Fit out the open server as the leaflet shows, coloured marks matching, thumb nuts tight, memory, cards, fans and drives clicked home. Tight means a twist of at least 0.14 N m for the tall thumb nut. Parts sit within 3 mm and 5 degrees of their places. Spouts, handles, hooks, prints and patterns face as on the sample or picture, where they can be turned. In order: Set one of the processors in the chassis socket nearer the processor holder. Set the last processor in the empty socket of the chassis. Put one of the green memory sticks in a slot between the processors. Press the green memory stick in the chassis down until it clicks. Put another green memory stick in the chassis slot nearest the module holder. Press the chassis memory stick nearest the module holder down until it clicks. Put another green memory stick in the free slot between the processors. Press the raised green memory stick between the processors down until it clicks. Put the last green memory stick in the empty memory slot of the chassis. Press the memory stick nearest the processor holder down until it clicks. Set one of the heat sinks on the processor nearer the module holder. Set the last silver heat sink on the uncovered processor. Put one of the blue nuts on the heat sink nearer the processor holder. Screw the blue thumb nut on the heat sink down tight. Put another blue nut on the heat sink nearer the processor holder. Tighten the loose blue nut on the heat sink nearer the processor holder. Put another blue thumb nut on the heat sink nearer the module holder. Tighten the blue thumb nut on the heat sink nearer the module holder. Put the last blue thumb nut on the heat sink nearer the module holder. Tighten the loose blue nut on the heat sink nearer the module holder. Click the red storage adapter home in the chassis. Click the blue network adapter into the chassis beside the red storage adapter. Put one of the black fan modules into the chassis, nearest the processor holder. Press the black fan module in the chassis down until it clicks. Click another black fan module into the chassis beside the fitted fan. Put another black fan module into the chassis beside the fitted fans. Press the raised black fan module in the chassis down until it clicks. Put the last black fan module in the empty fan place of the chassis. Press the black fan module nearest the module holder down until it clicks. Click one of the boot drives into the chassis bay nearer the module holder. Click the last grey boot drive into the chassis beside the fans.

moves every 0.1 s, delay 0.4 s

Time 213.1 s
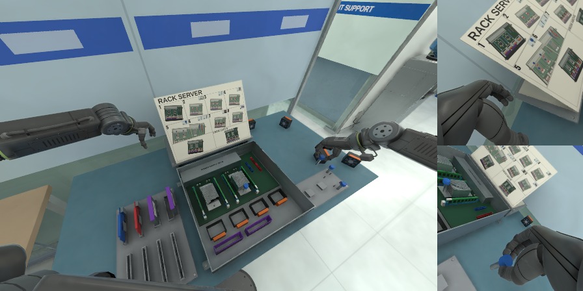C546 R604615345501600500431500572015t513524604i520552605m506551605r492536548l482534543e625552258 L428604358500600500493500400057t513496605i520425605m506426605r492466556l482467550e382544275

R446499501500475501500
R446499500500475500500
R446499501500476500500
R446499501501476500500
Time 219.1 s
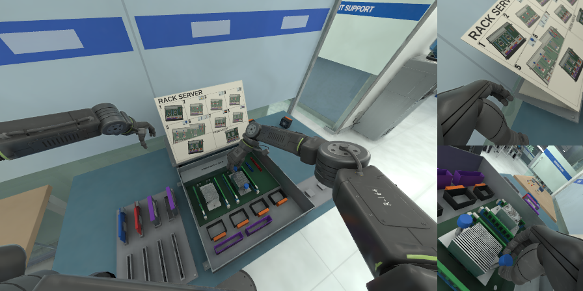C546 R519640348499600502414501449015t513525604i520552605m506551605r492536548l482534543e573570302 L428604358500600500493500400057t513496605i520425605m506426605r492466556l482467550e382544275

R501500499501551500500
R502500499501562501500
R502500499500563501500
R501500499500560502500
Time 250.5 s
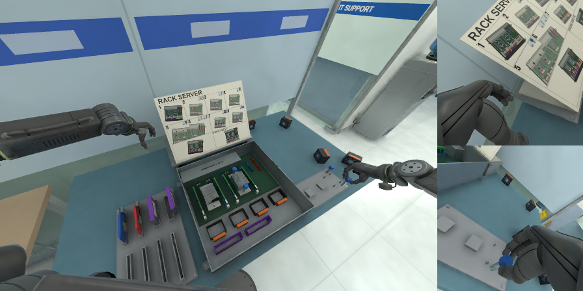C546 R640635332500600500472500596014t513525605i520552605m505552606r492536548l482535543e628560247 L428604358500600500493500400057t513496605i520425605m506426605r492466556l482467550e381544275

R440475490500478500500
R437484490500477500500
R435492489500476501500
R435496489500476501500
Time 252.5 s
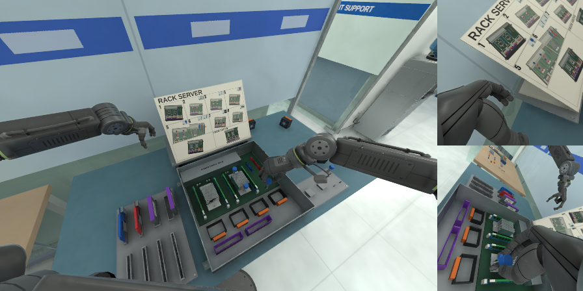C546 R543614317500600501400500505014t513525605i520552605m505552606r491537547l482535543e621555267 L428604358500600500493500400057t513496605i520425605m506426605r492466556l482467550e382544275

R438513489500477500500
R440521490500478501500
R449532491500481501500t500509498m500494497e448524528
R461540493501486501500e456525519
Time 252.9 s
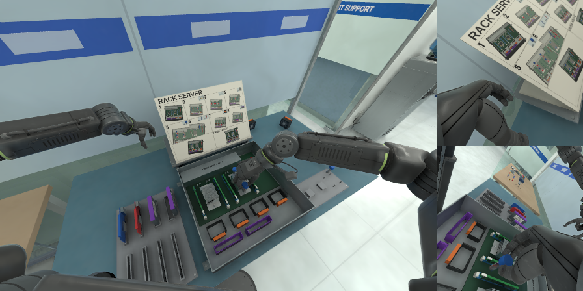C546 R521616314499600501403499477014t513525605i520552605m505552606r491537547l482535543e608557283 L428604358500600500493500400057t513496605i520425605m506426605r492466556l482467550e382544275

R476541495501491501500e469524510
R489536496e482521503
R497523498
hold
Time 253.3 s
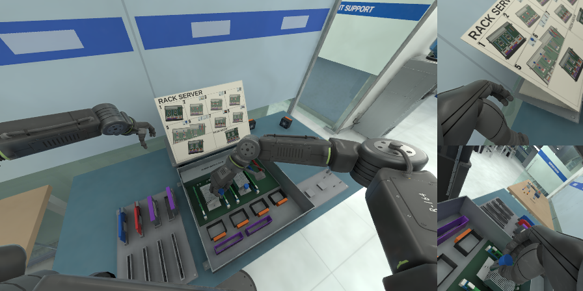C546 R501624311499600500412499453014t513525605i520552605m506552606r491537547l482535543e590563296 L428604358500600500493500400057t513496605i520425605m506426605r492466556l482467550e382544275

hold
R501500499
hold
hold
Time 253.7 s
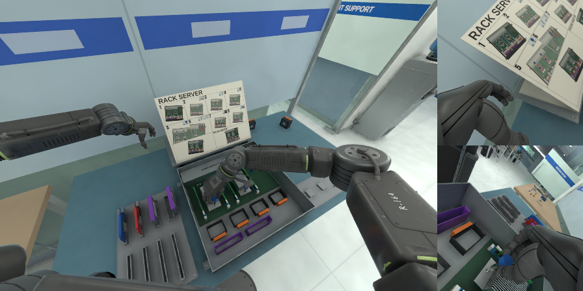C546 R496635310498600501415499448015t513525605i520552605m506551605r491537547l482535543e582570299 L428604358500600500493500400057t513496605i520425605m506426605r492466556l482467550e382544275

hold
R502499499
R503499499
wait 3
R500502499499500499500
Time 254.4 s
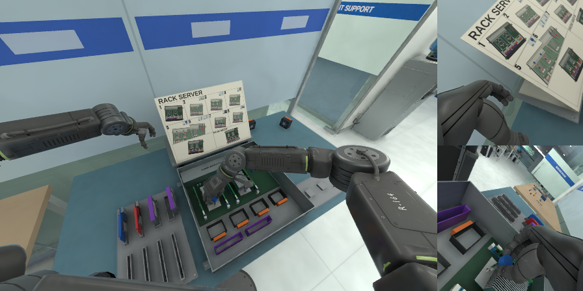C546 R496635310498600501415499448015t513525605i520552605m506551605r491537547l482535543e582571299 L428605358500600500493500400057t513496605i520425605m506426605r492466556l482467550e382544275

R499504500498500499500
R499504499
R500503499
R501502499
hold
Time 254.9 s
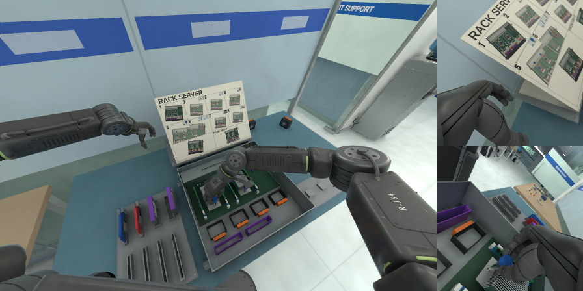C546 R497636310499600500415499448015t513525605i520552605m506551605r491537547l482535543e582571299 L428605358500600500493500400057t513496605i520425605m506426605r492466556l482467550e382544275

hold
hold
hold
R500500499
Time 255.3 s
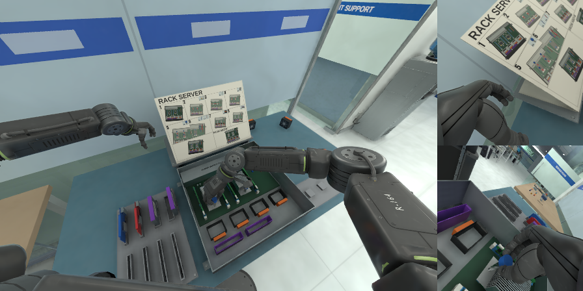C546 R496637310499600499415499448015t513525605i520552605m506551605r491537547l482535543e581572299 L428605358500600500493500400057t513496605i520425605m506426605r492466556l482467550e382544275

hold
R500502499
R500504499
R500505498
R501505498
R501505499
R501505499
hold
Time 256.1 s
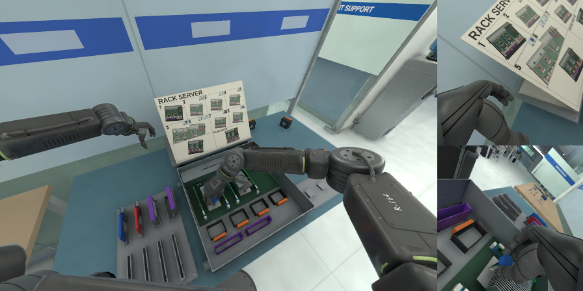C546 R496638310499600499415499448015t513525605i520552605m506551605r491537547l482535543e580572299 L428605358500600500493500400057t513496605i520425605m506426605r492466556l482467550e382544275

R501499499
hold
hold
hold
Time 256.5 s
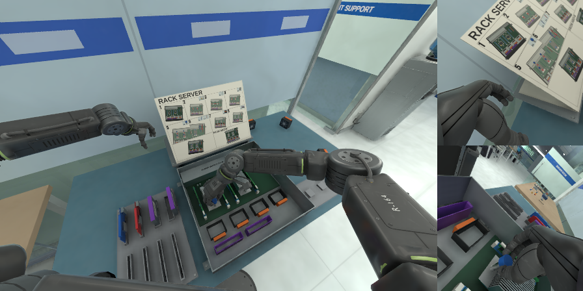C546 R496640310499600499415499448014t513525605i520552605m506551605r491537547l482535543e580574298 L428605358500600500493500400057t513496605i520425605m506426605r492466556l482467550e382544275

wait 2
R500500499500503500500
R500500499500520500500
R501501499500539500500
R501501499500552500500
R501500498500555500500e521497491
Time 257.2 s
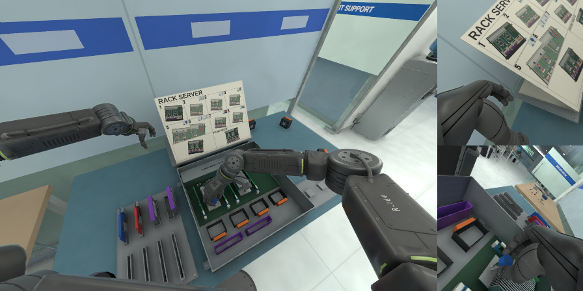C546 R496640310499600499415499448014t513525605i520552605m506551605r491537547l482535543e580574298 L428605358500600500493500400057t513496605i520425605m506426605r492466556l482467550e382544275

R501500498500556501500
R500500498500558501500
R500500499501560502500
R500500500501561501500t503510497
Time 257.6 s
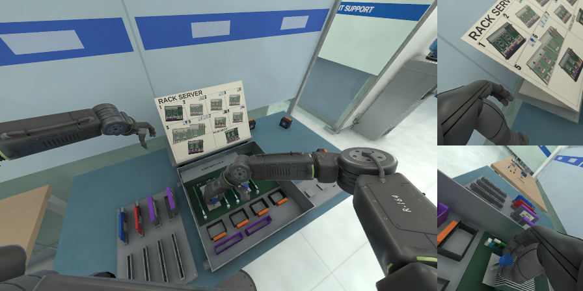C546 R496640310500600500401500489014t512525605i520552605m506551605r491537547l482535543e585571297 L428604358500600501493501400057t513496605i520425605m506426605r492466556l482467550e382544275

R501500500502561501500
R501500500501559500500e471532496
R501500500501543500500e474514504
R500500500501524500500
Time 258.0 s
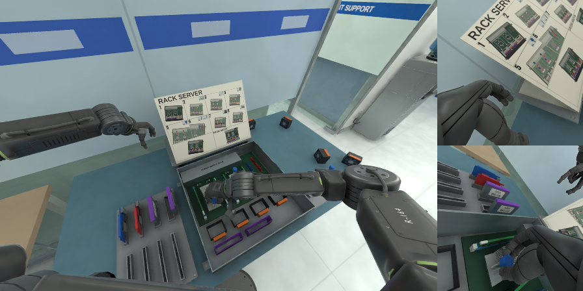C546 R496640310500600499415500553014t511525605i520551605m506552605r491537547l482535543e590580291 L428604358500600500493500400057t513496605i520425605m506426605r492466556l482467550e382544275

hold
R501500499t504511498m499495499
hold
R501500499500499499500t503509498i499498499m500496499
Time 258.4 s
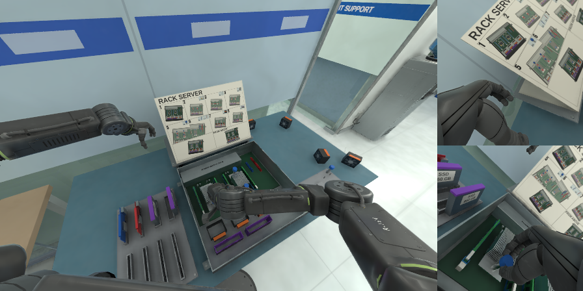C546 R496640310499600500461500592014t511525605i520551605m506552605r491537547l482535543e583592288 L428604358500600500493500400057t513496605i520425605m506426605r492466556l482467550e382544275

R501499499500493499500t500503499i500499500m500499499
R501499499500485499500t499499500i500499500m501500500
R501499499499470499500t499498500i500501500m500501500e517478505
R500500499499457500500t499498500i500502500m500502500
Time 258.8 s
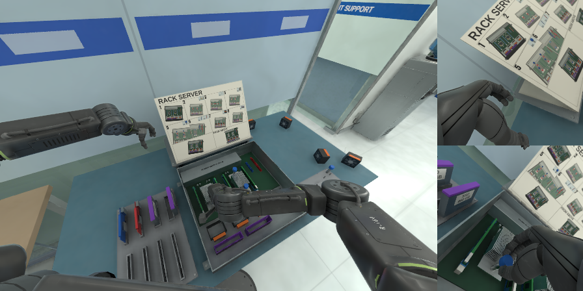C546 R496640310499600500465499594014t512525605i520552605m505551606r491537547l482535543e581593289 L428605358500600500493500400057t513496605i520425605m506426605r492466556l482467550e382544275

R501500499499448500500t499498500i500502500m500503500e521459511
R501499498500444501500t500495499i500505500m500506499r500500501l500500501
R501499498500443501500t500491499i500510500m500511499r500498503
R501498499499443501500t501487500i500515500m500515500r501497504l501499504
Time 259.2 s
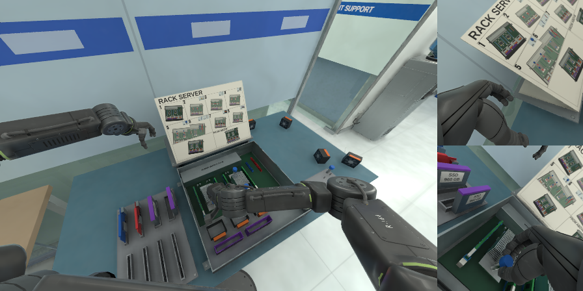C546 R496640310501600500445501584018t512523605i520553605m505553606r491537547l482535543e584590289 L428605358500600500493500400057t513496605i520425605m506426605r492466556l482467550e382544275

R502498502499446501500t501485500i500517500m500516500r500499504l500499503
R501497504500449501500m500511500r500500503l501498503
R500498503500450501500r500500503l501499503
R499498499500447502500l501500503
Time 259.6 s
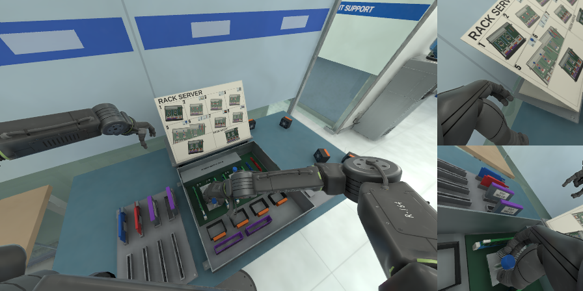C546 R496641309501600500405501532033t512516604i520561605m505562605r491535549l481535544e589575294 L428604358500600500493500400057t513496605i520425605m506426605r492466556l482467550e382544275

R500498497499444502500i500501500r500500502l500500502e473522505
R500498497499443502500
R500498498499454501500r500500501
R500499499500472500500
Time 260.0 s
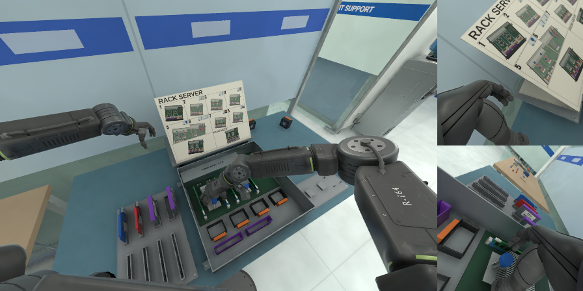C546 R497640310502600500404502472059t512503604i520575605m505575605r492534553l482533548e583564300 L428604358500600500493500400057t513496605i520425605m506426605r492466556l482467550e382544275

hold
hold
hold
R500499497
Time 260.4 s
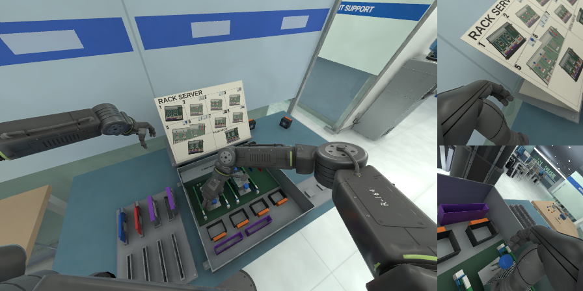C546 R496640310500600499438499422060t512503604i520575605m505575605r492534555l482533550e573571301 L428605358500600500493500400057t513496605i520425605m506426605r492466556l482467550e382544275

R493500488
R487500479e494497502
R490500477e497498501
R496499482
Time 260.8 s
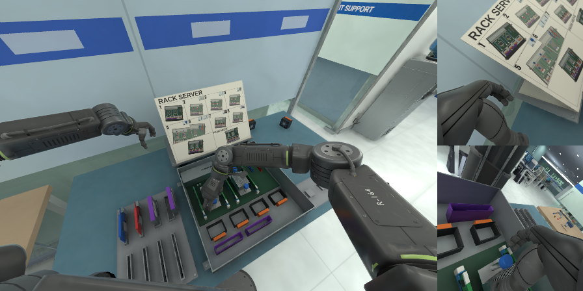C546 R496640310500600500442500419060t512503604i520575605m505575605r492534555l482533550e570571302 L428604358500600500493500400057t513496605i520425605m506426605r492466556l482467550e382544275

R501499486
R500499486t502505501
R496499487t502508501
R492499489t501510501
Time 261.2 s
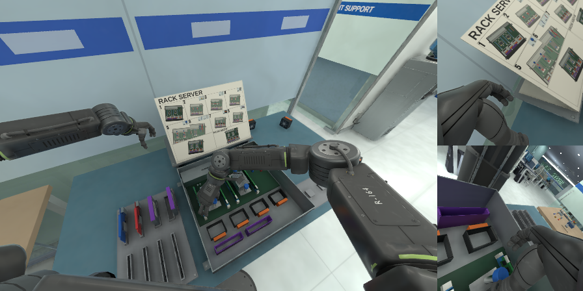C546 R493640304500600500442500419064t512499604i520575605m505575605r492534555l482533550e570570302 L428605358500600500493500400057t513496605i520425605m506426605r492466556l482467550e382544275

R490500494t498512501
R489500499t495512500
R490500505t493509500
R492500509t490506500
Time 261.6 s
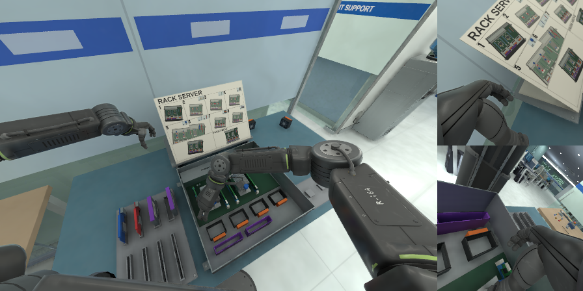C546 R492640301500600500442500419067t516496604i520575605m505575605r492534555l482533550e570570302 L428605358500600500493500400057t513496605i520425605m506426605r492466556l482467550e381544274

R497500511t489501500
R501500511t491496500
R506500510t494493499
R509500507t498491499
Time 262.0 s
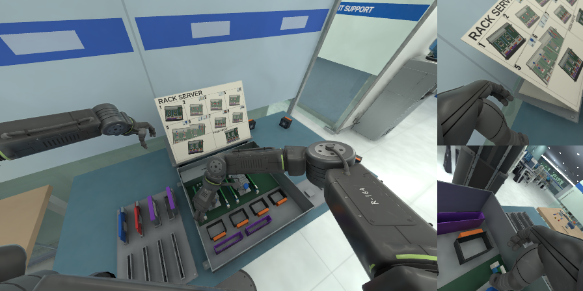C546 R489640301501600500441500419053t518510605i520575605m505575605r492534555l482533550e567571303 L428605358500600501493501400057t513496605i520425605m506426605r492466556l482467550e382544275

R511499502t501492500
R511499498t503493500
R510499493t506495500e509496499
R508500490t508497501
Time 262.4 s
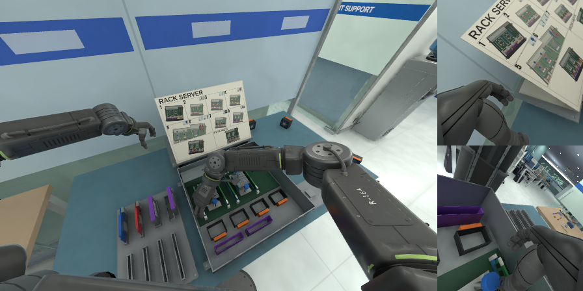C546 R490640304500600500442500419053t507509604i520575605m506575605r492534555l482533550e567572303 L428605358500600500493500400057t513496605i520425605m506426605r492466556l482467550e382544275

R504500488t509500501
R501500487500501500500t510503501
R497500487t509506501
R493499489t506509501
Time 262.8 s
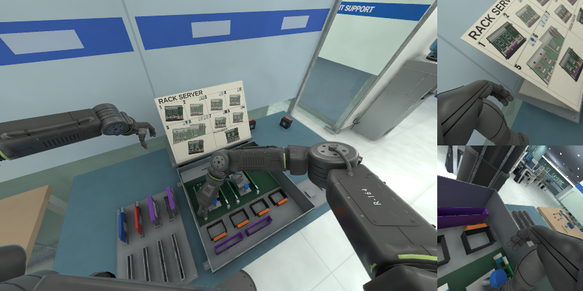C546 R493640304500600500442500419063t505500603i520575605m506575605r492534555l482533550e569571302 L428605358500600500493500400057t513496605i520425605m506426605r492466556l482467550e382544275

R490499494t502509501
R489499499t498508500
R491500505t495505500
R493500508t493503500
